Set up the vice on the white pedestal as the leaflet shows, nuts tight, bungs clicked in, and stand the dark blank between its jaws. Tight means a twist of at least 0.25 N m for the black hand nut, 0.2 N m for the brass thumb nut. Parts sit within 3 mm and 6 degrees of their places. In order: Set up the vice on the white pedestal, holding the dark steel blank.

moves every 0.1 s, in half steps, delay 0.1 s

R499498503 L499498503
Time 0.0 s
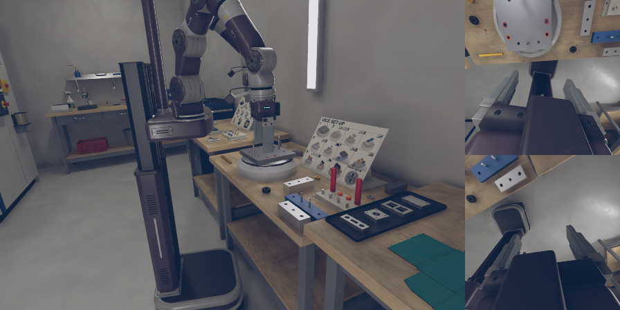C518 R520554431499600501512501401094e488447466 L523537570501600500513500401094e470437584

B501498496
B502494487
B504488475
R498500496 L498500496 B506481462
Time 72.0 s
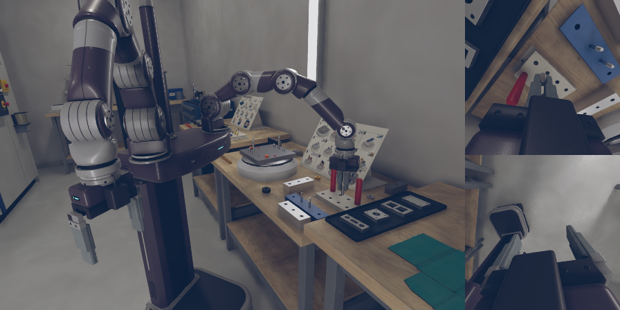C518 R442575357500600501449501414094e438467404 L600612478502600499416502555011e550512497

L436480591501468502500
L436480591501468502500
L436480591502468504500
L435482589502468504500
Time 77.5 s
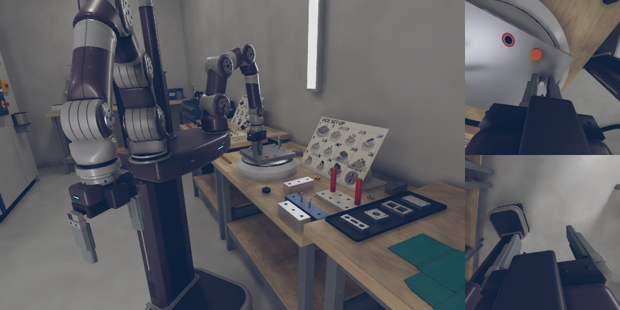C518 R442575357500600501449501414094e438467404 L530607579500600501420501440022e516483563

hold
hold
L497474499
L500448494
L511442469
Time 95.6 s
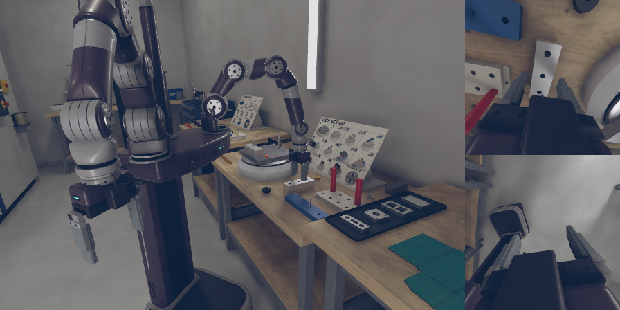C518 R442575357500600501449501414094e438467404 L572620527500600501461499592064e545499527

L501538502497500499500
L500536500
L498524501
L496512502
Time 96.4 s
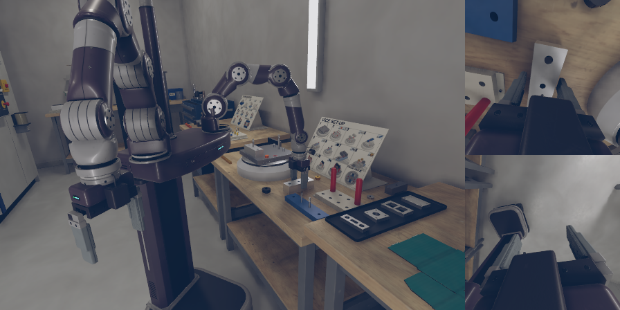C518 R442575357500600501449501414094e438467404 L573630528501600499461501592064e549507527

L499498503500500500460
L498498501499500498460
L498498501499500498490
L498498501500500500490
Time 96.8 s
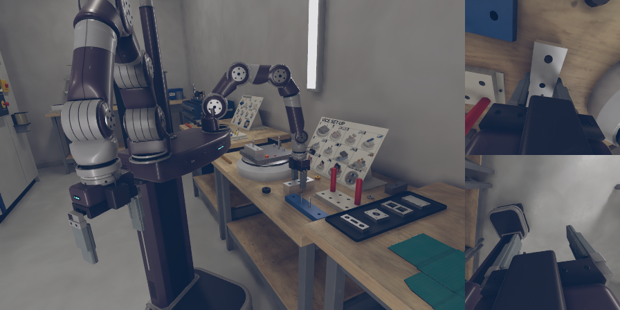C518 R442575357500600501449501414094e438467404 L573630528501600499461501592048e549507527

L498498501500500500490
hold
hold
hold
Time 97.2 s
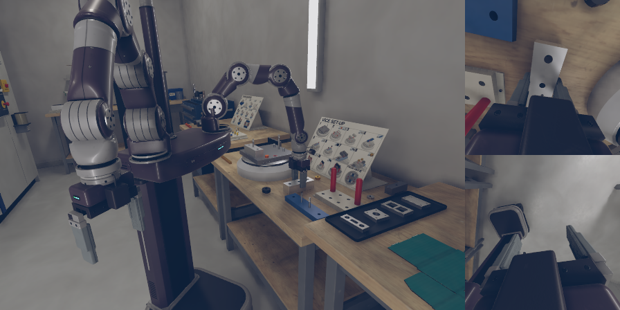C518 R442575357500600501449501414094e438467404 L573630528501600499461501592048e549507527

hold
L497476503
L497454508
L498438520500490500500
L495432535500480500500
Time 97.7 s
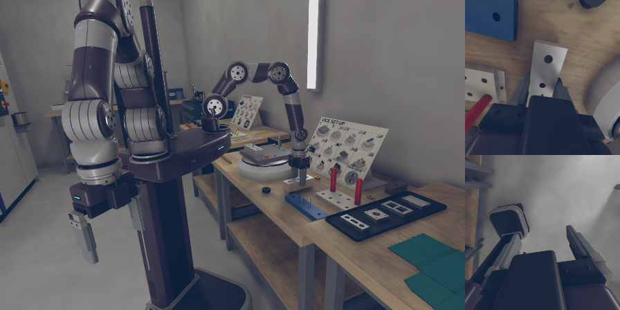C518 R442575357500600501449501414094e438467404 L572626528501600499461501592048e547503528

L493428552500468500500
L490428569500458500500
L489428578500454500500
L490428580500454500500
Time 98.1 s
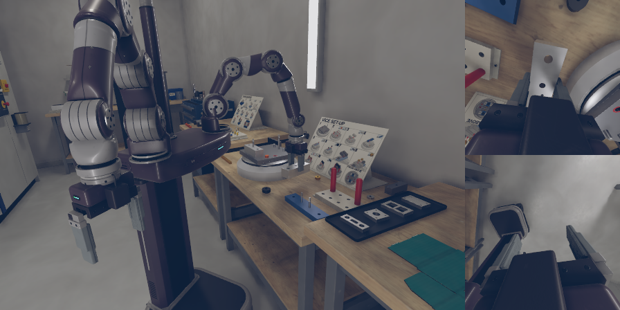C518 R442575357500600501449501414094e438467404 L571612539501600499441502581048e541492535

L490428580501454502500
L490430580501456502500
L489430583502454499500
L490430580502454499500
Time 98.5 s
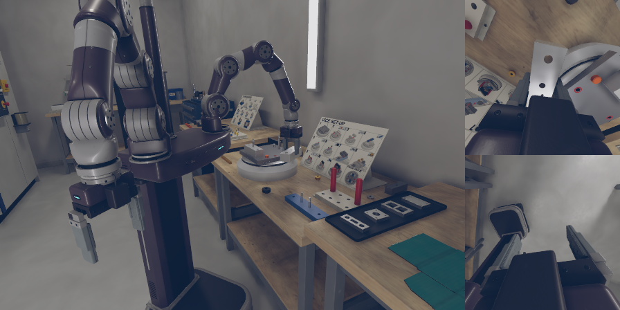C518 R442575357500600501449501414094e438467404 L569597556501600499418501557048e532482544

L489430578501456502500
L489432578501456502500
L490436582502454499500
L489446584502454499500
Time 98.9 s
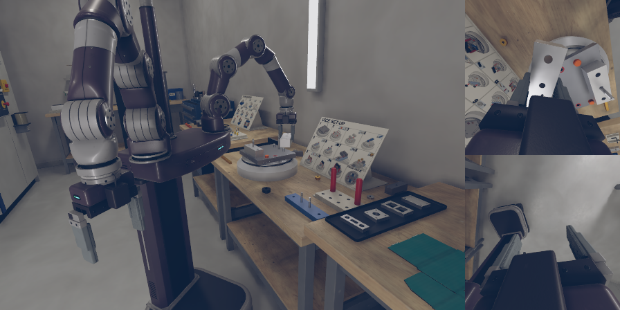C518 R442575357500600501449501414094e438467404 L566584572500600499404501527048e525476550

L488466587502452499500
L487486590500452500500
L488500587500452500500
L489508583503454501500
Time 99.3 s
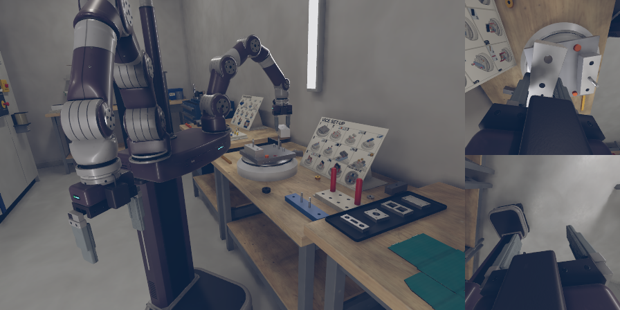C518 R442575357500600501449501414094e438467404 L564577590501600499400501492048e522476558

L490508565503462501500
L493504546502472499500
L495498526
L497494508502496499500
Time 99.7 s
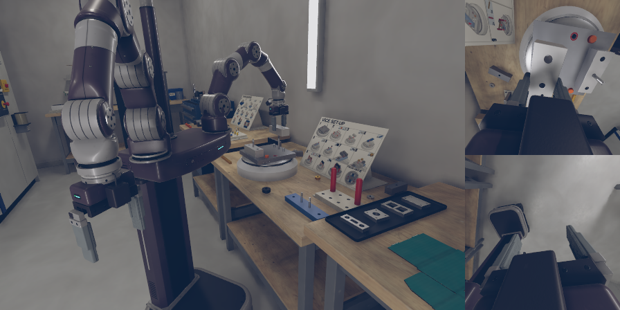C518 R442575357500600501449501414094e438467404 L562580605501600499406500465048e523481566

hold
hold
hold
hold
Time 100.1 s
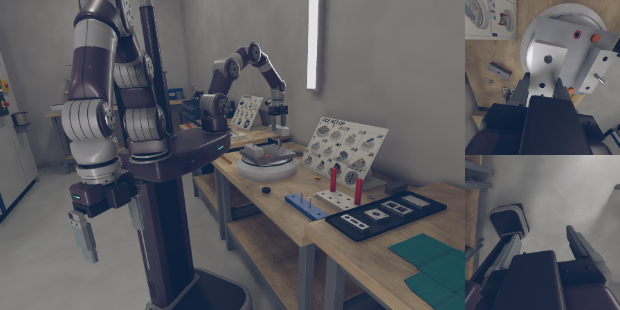C518 R442575357500600501449501414094e438467404 L562580606501600500407501463048e522481566

L499494498
L498496496500498500500
L498500496503498501500
L499504498
L499504498
L497504499
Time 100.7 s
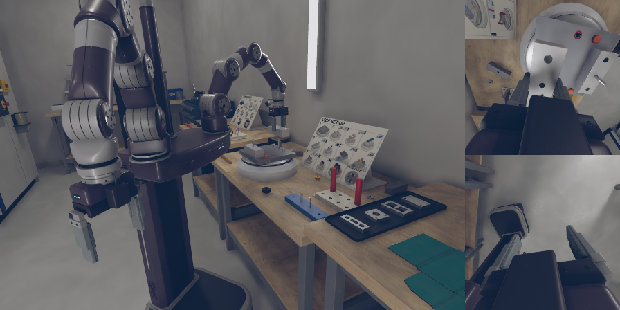C518 R442575357500600501449501414094e438467404 L562581605500600501407501462048e523482566

L497504499
L497504499
L497506499
L497506499
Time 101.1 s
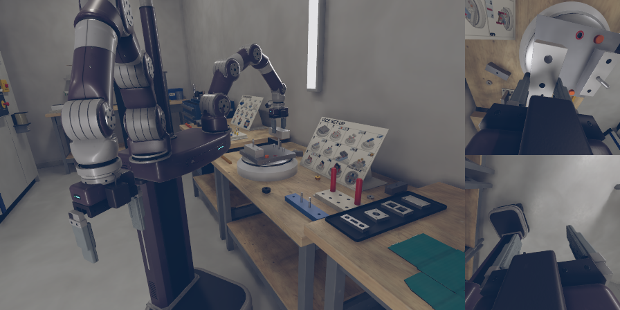C518 R442575357500600501449501414094e438467404 L562584605500600501407501462048e524483567

L497504499
L499504498
L499504498
L497504499
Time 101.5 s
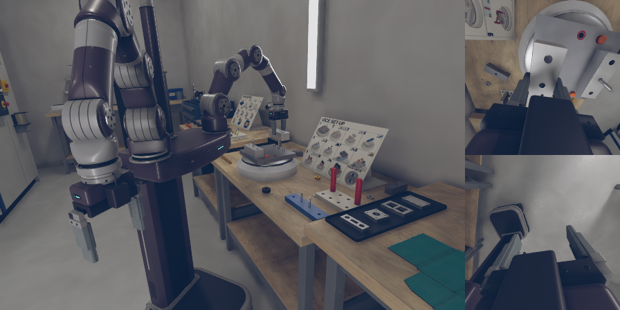C518 R442575357500600501449501414094e438467404 L562586605500600501407501462048e524484567

L497504499
L497506499
L497506499
L497504499
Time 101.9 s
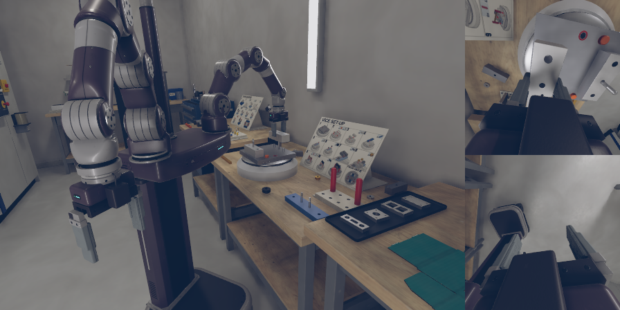C518 R442575357500600501449501414094e438467404 L562589605500600501407501462048e525486568

L497502499
L499504498
L499504498
L497504499
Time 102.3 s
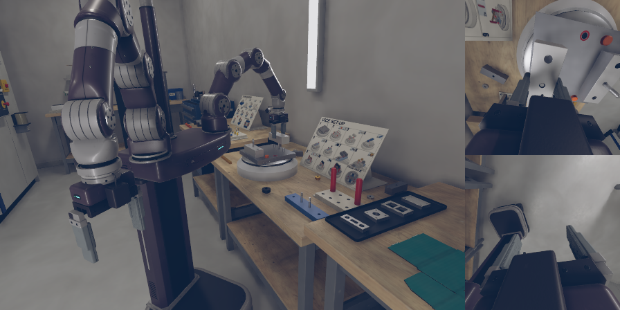C518 R442575357500600501449501414094e438467404 L562591605500600501407501462048e526487569

L497504499
L497506499
L497506499
L497504499
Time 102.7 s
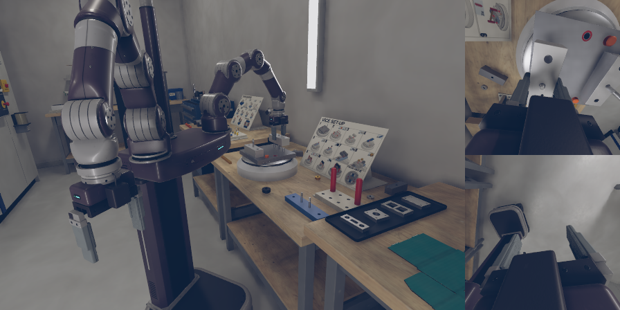C518 R442575357500600501449501414094e438467404 L562594605500600501407501462048e526489569

L499504498
L499504498
L497504499
L497504499
